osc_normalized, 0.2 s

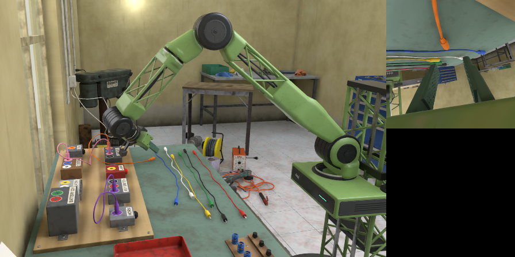R 793 -163 896, -54 -54 -64, 71 -71 0, 44. Base. Camera 882 1216 1374, -18 -95 -27, -98 18 2

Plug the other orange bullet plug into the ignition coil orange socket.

[-0.005, 0.001, -0.031, -0.010, 0.024, 0.008, 0.15, 0.000, 0.000, 0.000]
